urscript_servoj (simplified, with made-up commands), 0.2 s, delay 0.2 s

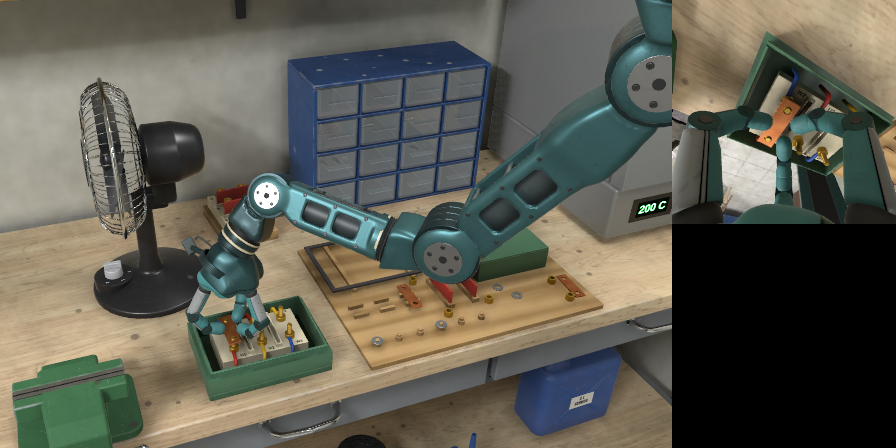R joints -14 30 71 27 -71 135, 572 169 66, 0 0 -100, -55 -83 0, 22, tips 0 -23 138, 15 9 135, -15 9 135. Torso joints 824. Base. Camera -69 836 833, 48 -70 -53, -82 -57 2
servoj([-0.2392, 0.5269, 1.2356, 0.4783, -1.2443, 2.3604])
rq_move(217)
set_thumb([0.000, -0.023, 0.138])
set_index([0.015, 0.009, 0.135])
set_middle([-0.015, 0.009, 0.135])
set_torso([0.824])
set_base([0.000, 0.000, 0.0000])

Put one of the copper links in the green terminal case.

servoj([-0.2393, 0.5254, 1.1994, 0.4844, -1.2110, 2.3419])
rq_move(242)
set_thumb([0.000, -0.019, 0.135])
set_index([0.014, 0.008, 0.134])
set_middle([-0.014, 0.008, 0.134])
set_base([0.000, 0.000, -0.0002])
